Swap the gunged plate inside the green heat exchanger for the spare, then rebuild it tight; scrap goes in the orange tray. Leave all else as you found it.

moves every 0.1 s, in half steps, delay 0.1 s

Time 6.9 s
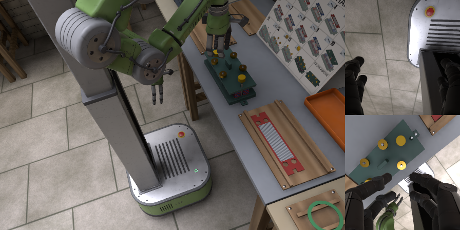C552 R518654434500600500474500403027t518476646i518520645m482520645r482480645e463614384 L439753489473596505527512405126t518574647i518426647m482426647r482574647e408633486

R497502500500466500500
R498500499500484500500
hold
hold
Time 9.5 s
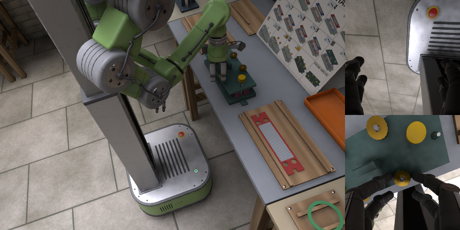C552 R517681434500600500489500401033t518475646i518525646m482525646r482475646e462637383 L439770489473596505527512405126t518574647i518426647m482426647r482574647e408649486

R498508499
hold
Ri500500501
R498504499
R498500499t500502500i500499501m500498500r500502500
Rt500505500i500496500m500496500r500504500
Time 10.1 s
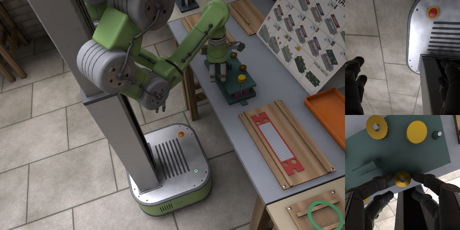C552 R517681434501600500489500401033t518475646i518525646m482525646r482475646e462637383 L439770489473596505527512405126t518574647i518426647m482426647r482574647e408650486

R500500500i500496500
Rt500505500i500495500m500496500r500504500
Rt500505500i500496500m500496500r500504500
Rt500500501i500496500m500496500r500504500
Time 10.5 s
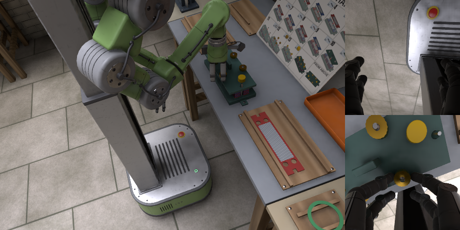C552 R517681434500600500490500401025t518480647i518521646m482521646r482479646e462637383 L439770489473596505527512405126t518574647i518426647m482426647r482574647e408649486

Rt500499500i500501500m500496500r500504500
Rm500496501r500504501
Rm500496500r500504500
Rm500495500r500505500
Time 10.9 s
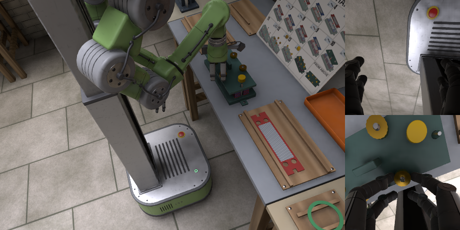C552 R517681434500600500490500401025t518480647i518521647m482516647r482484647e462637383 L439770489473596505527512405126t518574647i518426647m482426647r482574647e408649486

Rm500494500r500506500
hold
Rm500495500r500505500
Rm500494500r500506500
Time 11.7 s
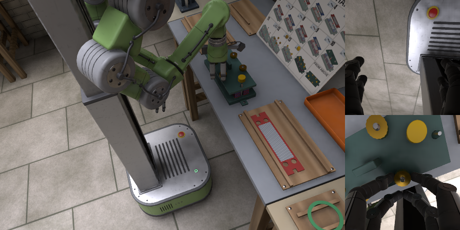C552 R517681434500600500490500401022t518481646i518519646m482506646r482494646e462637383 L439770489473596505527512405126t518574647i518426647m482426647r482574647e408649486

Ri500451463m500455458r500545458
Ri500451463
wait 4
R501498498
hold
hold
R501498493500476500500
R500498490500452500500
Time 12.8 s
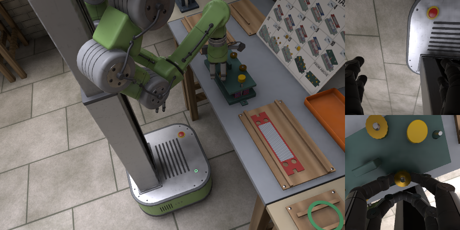C552 R517682434500600500491500400018t518483645i518518645m482504644r482496644e462637383 L439770490473596505527512405126t518574647i518426647m482426647r482574647e408649486

R501498488500440500500
R504498488500436500500
R504498488500436500500e494494498
R505498491501440498500e494498498
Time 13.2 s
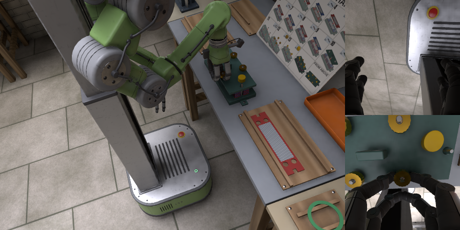C552 R517681432499600500537500407019t521483645i518518645m482504644r482496644e461634382 L439770490473596505527512405126t518574647i518426647m482426647r482574647e408650486

R503498492501460498500e497498498
hold
hold
hold
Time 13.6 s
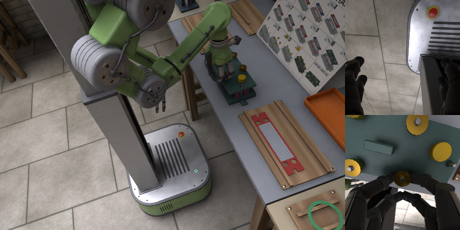C552 R517681431500600500552500415019t520483645i518518645m482504644r482496644e460634382 L439770490473596505527512405126t518574647i518426647m482426647r482574647e408650486

R504498495500470500500t498536477i501451463m500456460r500544460
R507498491500440500500t498536478i501452465m500456461r500544461e499496502
R509498489500428500500e499496502
R507498491500432500500t500528486i501461477m500464474r500536474e499494502
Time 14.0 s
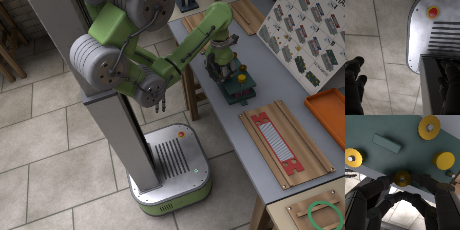C552 R518681430499600500577501437019t518483645i518518645m482504644r482496644e460634382 L439770490473596505527512405126t518574647i518426647m482426647r482574647e408650486

R505498494500456500500t500510496i500485494m500486493r500514493
Rt500499500i500500501m500500501r500500501
Rt500499500i500501500m500501500r500499500
Rt500499499i500501499m500501499r500499499
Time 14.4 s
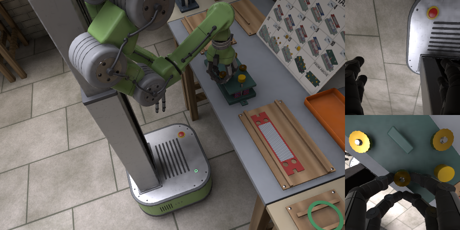C552 R519681429500600500588500453023t519481646i518519646m482506646r482494646e460633382 L439770490473596505527512405126t518574647i518426647m482426647r482574647e408649486

Rt500499500i500502500m500501499r500499499
Rt500495500i500505500m500506500r500494500
R501500498t500492501i500508501m500515501r500485501
Rt500494500i500505500m500515501r500485501
Rt500498500i500501500m500511501r500489501
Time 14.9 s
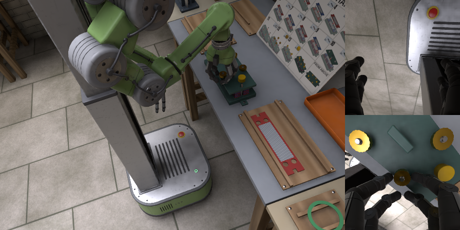C552 R519681429500600500588500453036t519474646i518525646m482516646r482484646e460633382 L439770489473596505527512405126t518574647i518426647m482426647r482574647e408649486

R500498500t500502500i500498500
R500488500t500503500m500503500r500497500
R500478503500506500500t500501500m500498500r500502500
R504480508500546500500t500506500i500493500m500496500r500504500
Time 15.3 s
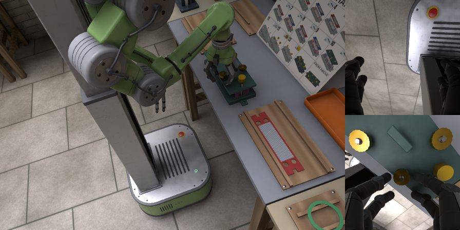C552 R519680429500600500588500452034t519475646i518525646m482524646r482476646e460632383 L439770489473596505527512405126t518574647i518426647m482426647r482574647e408649486

R509488515498590499500t500511500i500490500
R511494519498612499500i500495500m500496500r500504500
R509498517500616500500t500504500i500495500m500496500r500504500
R507498511501616498500t500501500m500496500r500504500
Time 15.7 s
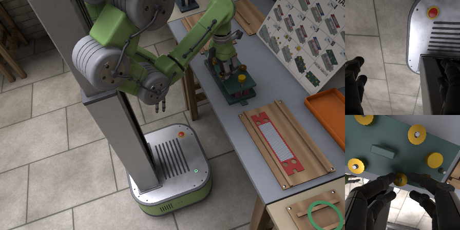C552 R521677432500600500543500410016t519485646i518517646m482519646r482481646e464636385 L439770489473596505527512405126t518574647i518426647m482426647r482574647e408649486

R505500504501616498500t500502499i500497499m500497499r500503499
R500500500500616500500t500510497i500486495m500487495r500513495e505514504
R498500499500616500500t500501500i500497499m500497499r500503499e502502501
R500500500500616500500t500507498i500488496m500488496r500512496e500498500
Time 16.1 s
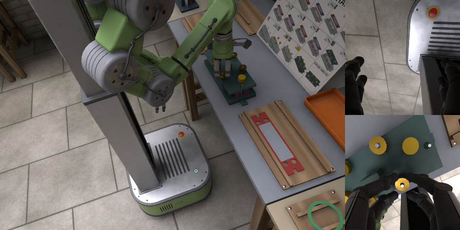C552 R521677433500600500471500404008t519488645i518512645m482514645r482486645e465639386 L439770490473596505527512405126t518574647i518426647m482426647r482574647e408649486

R500500500500616500500t500495502i500506503m500505503r500495503e500500500
R500500500500616500500e502500501
R500498500500616500500i500508503e500500500
R500500500500616500500e500500500
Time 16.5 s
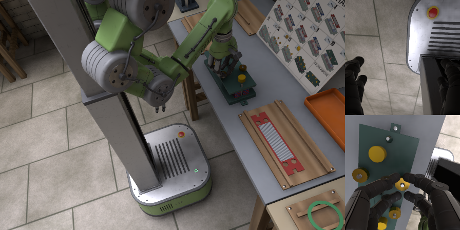C552 R521677433500600500409500458007t519488646i518511646m482511646r482489646e465639386 L439770490473596505527512405126t518574647i518426647m482426647r482574647e408649486

R500500500500616500500e500500500
R500500500500616500500e500500500
R500500500500616500500e502502501
R500506500500616500500e500502500
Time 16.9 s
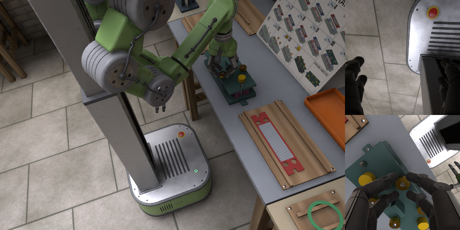C552 R521677433500600500413500549012t519486647i518514647m482514647r482486647e465639386 L439770489473596505527512405126t518574647i518426647m482426647r482574647e408649486

R500512500500616500500t500503500i500497500m500497500r500503500
R500516500500616500500t500505500i500495500m500495500r500505500e498510499
R501518498500608500500t500505500i500495500e497508498
R501512498500570500500t500505500i500495500m500495500r500505500e497502498
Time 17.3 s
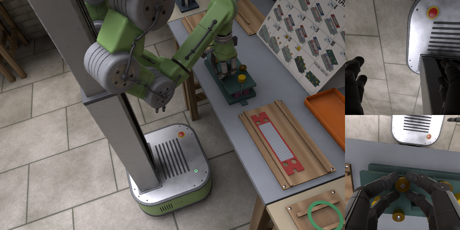C552 R521680433500600500477500597006t519490647i518511647m482511647r482489647e465641386 L439770489473596505527512405126t518574647i518426647m482426647r482574647e408649486

R500506500500520500500t500503500i500500499m500498500r500505500
R500500500500456500500t500499500i500501500m500501500r500505500
R500500500500406500500t500507496i500489495m500489495r500510495
R500500500500380500500t499520488i500469483m500471483r500528482
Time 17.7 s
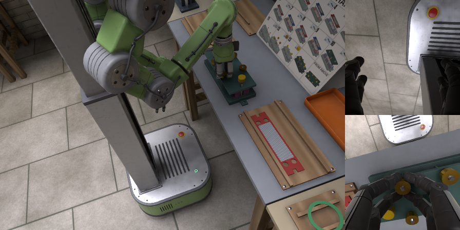C552 R521681433500600500476500597003t519491647i518511647m482510647r482492647e465639386 L439770489473596505527512405126t518574647i518426647m482426647r482574647e408649486

R500500500500374500500t499530480i500456468m500459469r500539469
R501498498500376500500t499530478i500458463m500458463r500541463
R500496497500376500500t499525482i500460467m500463469r500538468
R500496497500376500500t499520487i500465475m500469478r500533476
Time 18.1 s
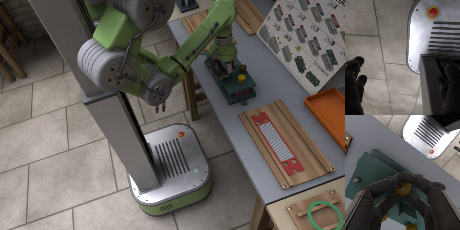C552 R521681433500600500409500542000t519499643i518505645m482502643r482496644e464635385 L439770490473596505527512405126t518574647i518426647m482426647r482574647e408649486

R500498497500376500500t499522485i500462472m500467475r500536473e497486498
R500498497500376500500t499524483i500459466m500464470r500539468e500498500
R500498497500376500500t499527480i500455460m500461465r500543462e500502500
R500498497502376501500e498500499
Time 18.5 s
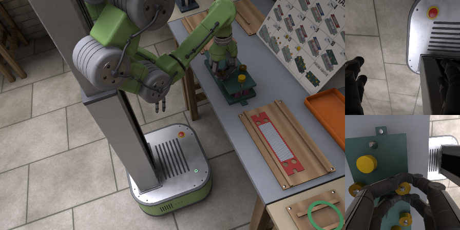C552 R521681433500600499411500455000t519500642i518506646m482502643r482495645e464633385 L439770490473596505527512405126t518574647i518426647m482426647r482574647e408650486

R500498497502376501500e500500500
R500498497500376500500e500498500
R501498498500376500500e500500500
R501498498500376500500t499524482e500500500
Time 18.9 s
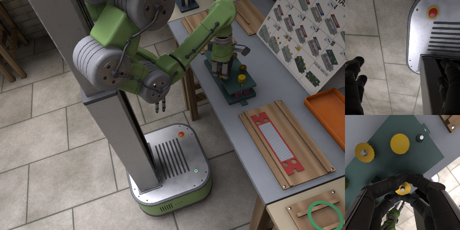C552 R521681433500600500468500405000t519502641i518506646m482502643r482495645e463633385 L439770490473596505527512405126t518574647i518426647m482426647r482574647e408650486

R501498496500376500500e500502500
R502498497500376500500
R501498498502384501500m500461467r500544462e500496500
R501498498500428500500t499515490i500463472m500470478r500535474
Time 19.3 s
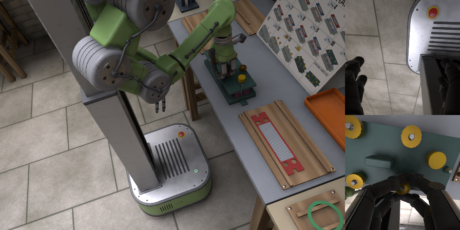C552 R521681433500600500563500422000t520502641i518508647m482501643r482494646e463632385 L439770490473596505527512405126t518574647i518426647m482426647r482574647e408650486

R501498498500472500500t499498501i500485491m500493496r500513492
Rt499485505i500504499m500511503r500495500
Rt499484505i500506499m500514504r500492501
Rt499486505m500513504
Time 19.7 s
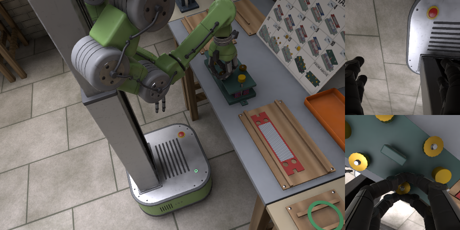C552 R521681433500600500579500438000t520499642i518508646m482502643r482493645e463632385 L439770489473596505527512405126t518574647i518426647m482426647r482574647e407650486

R500500500500500500500t499492503i500506501m500510503r500494501
Rt500498501i500502501m500503501
Rr500499500
Rt500501499
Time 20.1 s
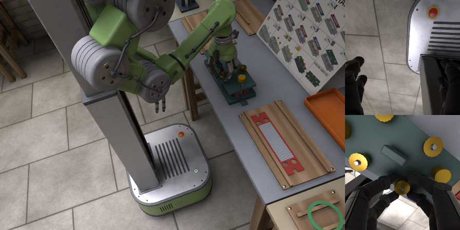C552 R521681433500600500579500438013t518485646i518515647m482515647r482485647e463632385 L439770489473596505527512405126t518574647i518426647m482426647r482574647e407650486

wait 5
R500502500
hold
R500500500
hold
R500498500500508500500
R500492500500548500500
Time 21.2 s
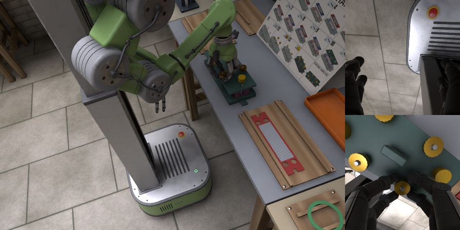C552 R521681433500600500579500438013t518485646i518515647m482515647r482485647e463632385 L439770489473596505527512405126t518574647i518426647m482426647r482574647e407650486

R500488500500592500500
R500490500500616500500
R500496500500620500500
R500500500500620500500
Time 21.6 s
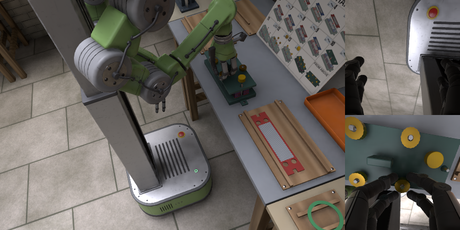C552 R521679433500600500535500406013t518485646i518515647m482515647r482485647e464635385 L439770489473596505527512405126t518574647i518426647m482426647r482574647e407650486

R500500500500620500500
R500500500500620500500
R500500500500620500500e503508502
R500500500500620500500e502496501
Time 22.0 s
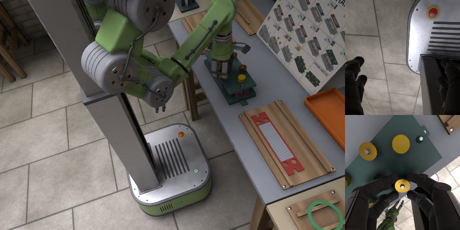C552 R521679433500600500450500413013t518485646i518515647m482515647r482485647e465640386 L439770489473596505527512405126t518574647i518426647m482426647r482574647e407650486

R500500500500620500500
R500500500500620500500e502504501
R501500498500620500500e502498501
R501502498499620502500e502498501
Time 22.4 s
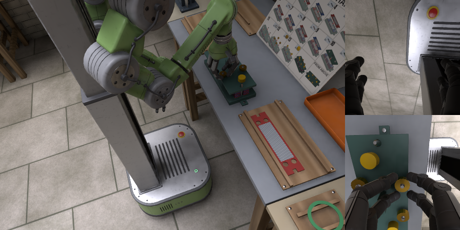C552 R521679433500600501400500492013t518485646i518515647m482515647r482487646e465640386 L439770489473596505527512405126t518574647i518426647m482426647r482574647e408649486

R500500500500620500500e502500501
R500500500500620500500e500500500
R500500500500620500500e500498500
R500500500500620500500e502500501
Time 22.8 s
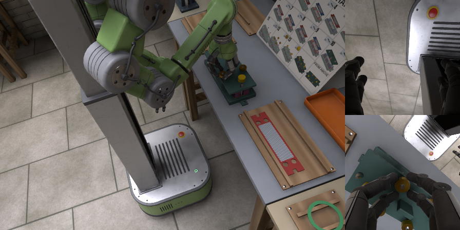C552 R521679433500600500422500563013t518485646i518515647m482515647r482486646e465640386 L439770490473596505527512405126t518574647i518426647m482426647r482574647e408649486

R500498500500620500500e500500500
R500500500500622500500e500500500
R501500498500622500500e500500500
R500500500500620500500e500502500
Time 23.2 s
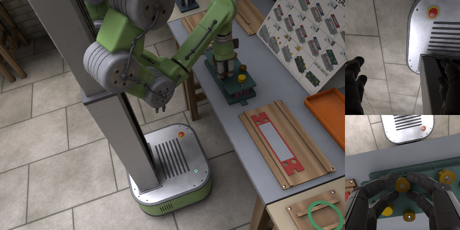C552 R521679433499600500509500600013t518485646i518515647m482515647r482486646e465640386 L439770489473596505527512405126t518574647i518426647m482426647r482574647e408649486

R504502498500620500500m500501500e502502501
R503504500500620500500e500502500
R503506500500620500500t500502500i500496499m500496499r500502500e498502499
R500508500500620500500t500504500i500494499m500495500r500505500
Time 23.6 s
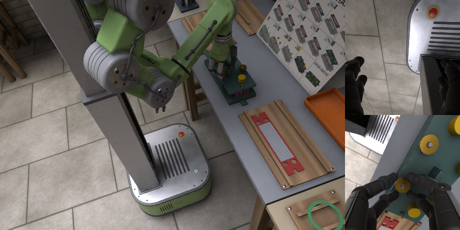C552 R521679433500600500575500566013t518485646i518515647m482515647r482485646e465640386 L439770489473596505527512405126t518574647i518426647m482426647r482574647e408649486

R500508500501612498500t500504500i500495500m500495500
R500506500500572500500t500504500i500503501m500495500r500505500
R500502500500522500500t500504500m500495500r500505500
R500500500500458500500t500504500m500495500r500505500
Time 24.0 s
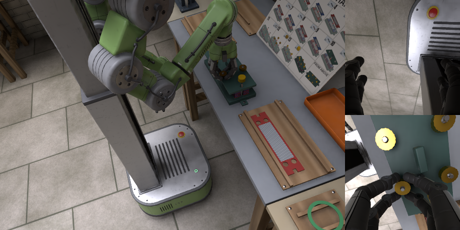C552 R521681433500600500600500499004t518490646i518509647m482510647r482490647e466644387 L439770489473596505527512405126t518574647i518426647m482426647r482574647e408649486

R498500499500408500500t500504500m500495500r500505500e494476495 Le500502500
R500500500500384500500t500501500i500498499m500498499r500503499
R499500502500378500500t499513493i500479490m500478488r500522488
R502500501499378502500t499525483i500462474m500462471r500539471
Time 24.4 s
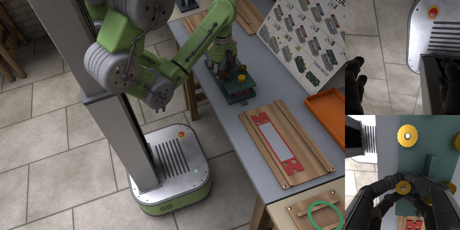C552 R521681433500600500588500548001t519494646i518511646m482506647r482493648e465640386 L439770489473596505527513405126t518574647i518426647m482426647r482574647e408650486

R502498501499378502500t500532475i500454461m500454457r500547457
R500498500500380500500t500531477i500456463m500455459r500546458
R498496499501380498500t499528479i500458465m500459463r500545460e492472494 Le500502500
R498496499500380500500i500458464
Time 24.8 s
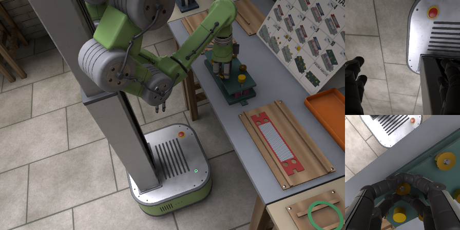C552 R521681433500600500519500598000t520499643i518505644m482501644r482495646e464636385 L439770490473596505527512405126t518574647i518426647m482426647r482574647e408650486

R500498500500380500500e498488499
R500498500500380500500i500457463e500500500
R500496500500380500500e500504500
R500498500500380500500r500546459e502500501
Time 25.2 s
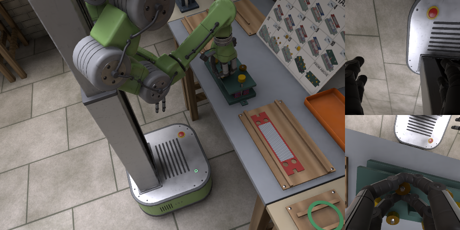C552 R521681433500600500437500578000t520500642i518506645m482501644r482495646e463633385 L439770489473596505527512405126t518574647i518426647m482426647r482574647e407650486

R500498500500380500500e500498500
R500498500500380500500i500456462e500498500
R500498500500380500500r500547458e502500501
R501498498500378500500r500547457e502500501
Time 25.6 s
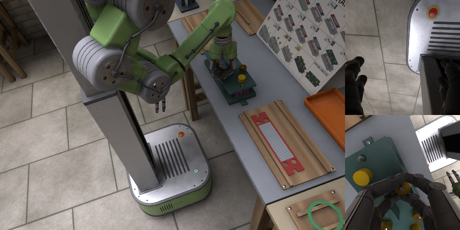C552 R521681433500600500400500503000t520500642i518507646m482501644r482494647e463633385 L439770489473596505527512405126t518574647i518426647m482426647r482574647e407650486

R501498498500378500500i500455461e500500500
R501498498500380500500m500459463e500500500
R501498498500380500500e500500500
R501498498500380500500i500454460e500500500
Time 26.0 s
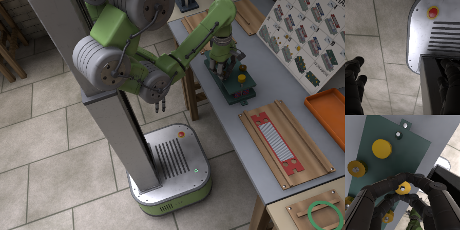C552 R521681433500600500434500425000t520500642i518508646m482500644r482494647e463633385 L439770490473596505527512405126t518574647i518426647m482426647r482574647e407650486

R501498498500380500500e500500500
R501498498500378500500e500500500
R500500500500378500500e500498500
R500500500500380500500e500498500
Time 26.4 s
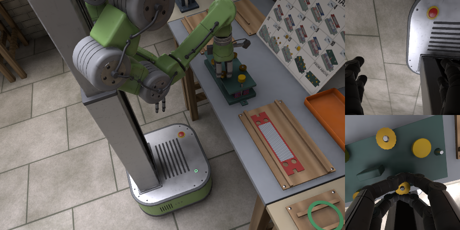C552 R521681433500600500514500401000t520500642i518508646m482500643r482493647e463633385 L439770489473596505527512405126t518574647i518426647m482426647r482574647e407650486

R500498500500388500500t499526481i500454461m500460465r500548457
R500500500500428500500t499518488i500463473m500470477r500539470
R500500500500472500500t499500499i500486492m500493495r500516490
Rt499487504i500504500m500512503r500496499
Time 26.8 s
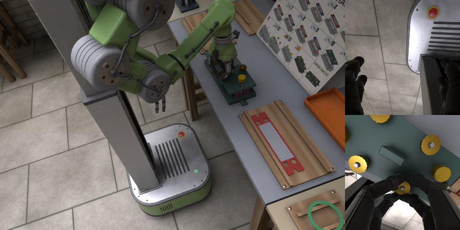C552 R521681433500600500577500436000t520500642i518508646m482500643r482492648e463632384 L439770489473596505527512405126t518574647i518426647m482426647r482574647e407650486

Rt499485505i500507501m500515504r500492500
Rt499486505i500509502m500514504
Rt499491502i500507501m500512503r500494501
Rt499497500i500503500m500505501r500498500
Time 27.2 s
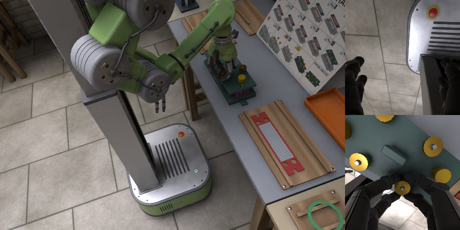C552 R521681433500600500578500438011t519486647i518513647m482513646r482486647e463632384 L439770489473596505527512405126t518574647i518426647m482426647r482574647e407650486

Rt500501500m500501500
Ri500499500
hold
Rm500499500
hold
R500498500500506500500
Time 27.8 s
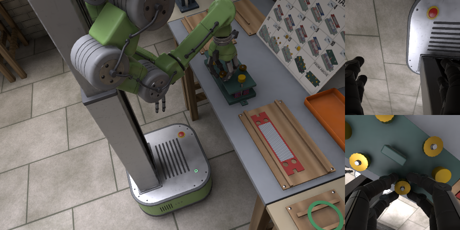C552 R521681433500600500578500438013t518486647i518514647m482515647r482485647e463632384 L439770489473596505527512405126t518574647i518426647m482426647r482574647e407650486

R500492500500548500500
R500488500500592500500
R500492500500616500500
R502496501500620500500
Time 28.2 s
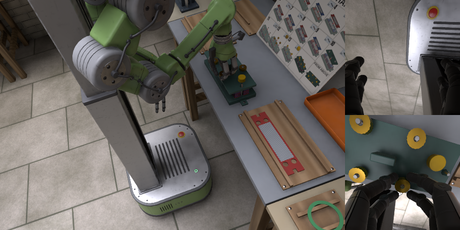C552 R521679433500600500545500411013t518486647i518514647m482515647r482485647e463633385 L439770489473596505527512405126t518574647i518426647m482426647r482574647e407650486

R500498500500620500500
R500500500500620500500
R500500500500620500500
R500500500500620500500
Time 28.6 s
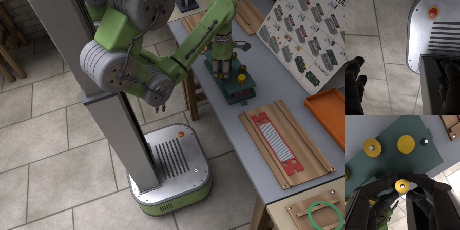C552 R521679433500600500460500408013t518486647i518514647m482515647r482485647e465638386 L439770489473596505527512405126t518574647i518426647m482426647r482574647e407650486

R500500500500620500500e502508501
R500500500500618500500e500498500
R500500500500620500500e500496500
R501500498500620500500e500500500
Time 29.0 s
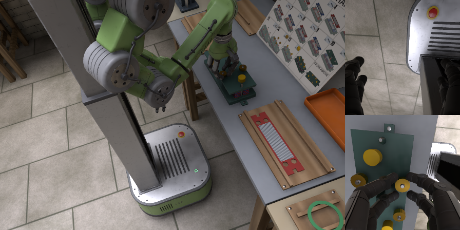C552 R521679433500600500404500471013t518486647i518514647m482515647r482487646e465640386 L439770490473596505527512405126t518574647i518426647m482426647r482574647e408650486

R501500498500620500500e500500500
R500500500500620500500e500500500
R500500500500620500500e500500500
R500500500500620500500e502500501
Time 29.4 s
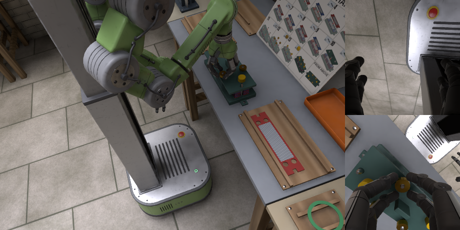C552 R521679433500600500416500554013t518486647i518514647m482515647r482486646e465640386 L439770489473596505527512405126t518574647i518426647m482426647r482574647e408650486

R500500500500620500500e502500501
R500500500500620500500e500500500
R500500500500620500500e500498500
R500500500500622500500e500498500
